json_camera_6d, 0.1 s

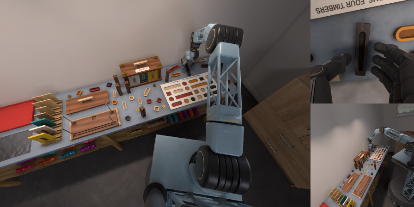R 306 -349 1208, 0 48 88, -99 9 -5, 44, tips 0 -35 176, 30 32 178, 0 32 178, -30 32 178. Base. Camera 1723, 0 -49 -87
{"arm": {"position": [0.306, -0.349, 1.208], "rotation": [0.102, 0.872, -0.479, -0.995, 0.088, -0.052], "gripper": 0.044, "thumb": [0.000, -0.035, 0.176], "index": [0.030, 0.032, 0.178], "middle": [0.000, 0.032, 0.178], "ring": [-0.030, 0.032, 0.178]}, "base": [0.000, 0.000, 0.000]}

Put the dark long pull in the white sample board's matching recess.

{"arm": {"position": [0.308, -0.345, 1.216], "rotation": [0.093, 0.873, -0.479, -0.996, 0.080, -0.047], "gripper": 0.044, "thumb": [0.000, -0.035, 0.176], "index": [0.030, 0.033, 0.178], "middle": [0.000, 0.033, 0.178], "ring": [-0.030, 0.033, 0.178]}, "base": [0.000, 0.000, 0.000]}
